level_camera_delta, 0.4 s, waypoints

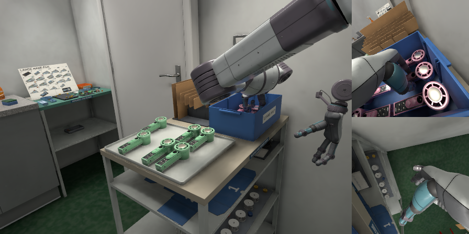R 505 448 810, -81 58 -11, 58 81 -9, 119, tips 21 -14 152, 30 130 154, 6 130 155. L 366 381 1077, 6 100 6, 82 -1 -58, 14, tips 21 -35 153, 24 -83 155, 9 -56 79. Base. Camera 1237, -2 33 94, 100 7 0

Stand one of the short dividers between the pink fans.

R500500500t500500500i500500500m500500500 L500474500500500500503t500502500i499499500m500500508 B500500500
